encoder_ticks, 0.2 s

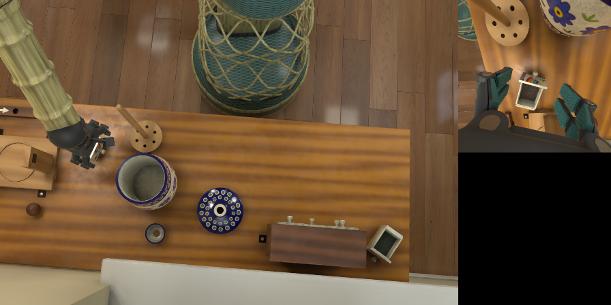R joints 155 36 -16 120 -51 -34 130, 549 -523 107, -3 -5 -100, 89 -45 0, 88. Torso joints 602. Base. Camera 794 -161 1291, -17 2 -99, 7 100 0
3810,2452,1861,3410,1469,1662,3530,88,602,0,0,2048

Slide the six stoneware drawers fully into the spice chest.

3786,2449,1863,3409,1466,1683,3536,88,602,0,0,2048
